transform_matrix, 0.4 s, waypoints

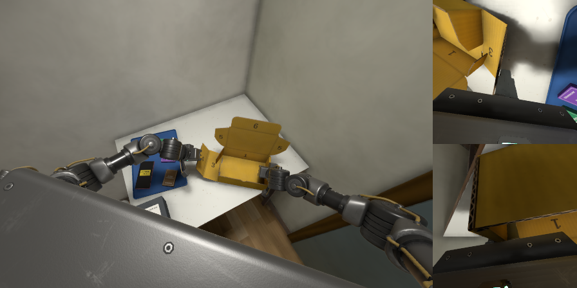R 563 -94 27, 58 11 -81, -12 99 5, 9. L 498 228 74, 42 -32 -85, -11 91 -40, 0. Base. Head 18 56. Camera 117 22 827, 53 17 -83, 30 -95 0
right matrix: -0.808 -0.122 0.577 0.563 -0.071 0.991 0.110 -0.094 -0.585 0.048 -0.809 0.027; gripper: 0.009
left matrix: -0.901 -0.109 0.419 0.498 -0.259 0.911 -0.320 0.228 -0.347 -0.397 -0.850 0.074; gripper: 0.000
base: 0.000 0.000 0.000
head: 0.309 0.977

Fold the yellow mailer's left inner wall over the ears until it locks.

right matrix: -0.792 -0.114 0.600 0.564 -0.087 0.993 0.073 -0.094 -0.605 0.006 -0.797 0.024; gripper: 0.000
left matrix: -0.873 -0.106 0.476 0.503 -0.166 0.982 -0.086 0.184 -0.458 -0.154 -0.875 0.111; gripper: 0.020
head: 0.306 0.977
